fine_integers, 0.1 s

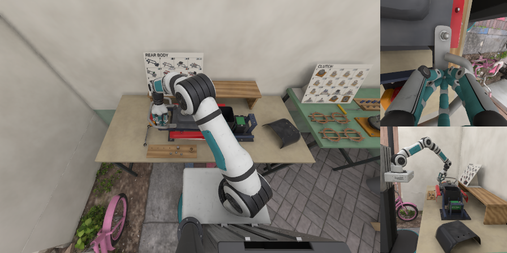R 494 381 197, -37 1 -93, -58 78 24, 5, tips 0 -13 145, 13 -3 147, 7 8 146, -4 7 146, -10 -1 147. Base. Head 0 57. Camera 13 191 906, 54 0 -84, 0 -100 0
49394,38100,19671,9296,-26240,-1877,527,0,-1292,14501,1342,-317,14697,680,802,14637,-402,745,14598,-1017,-85,14682,0,0,0,13,9957

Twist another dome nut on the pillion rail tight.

49301,37894,19637,3012,-27438,-630,0,0,-515,14046,-430,84,13600,-288,-478,13681,259,-464,13757,734,116,13663,3,-11,1,8,9959
